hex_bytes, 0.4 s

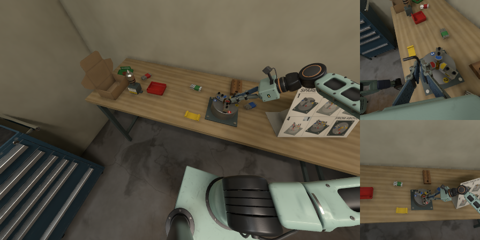R 293 472 446, -63 71 30, 42 0 91, 6. Base. Camera 1517, 0 84 55, 100 0 0

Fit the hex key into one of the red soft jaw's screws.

7C77F38687E37E780BFF8800800800
